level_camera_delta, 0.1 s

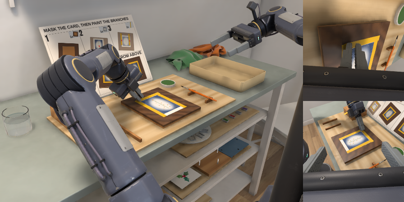R 255 283 983, -87 41 -26, -29 0 96, 110. L -33 463 942, 45 79 42, 58 -62 53, 5. Base. Camera 506, 1 45 89, 100 -3 0

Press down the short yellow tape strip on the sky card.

R500500500 L498501499499500500503 B500500500
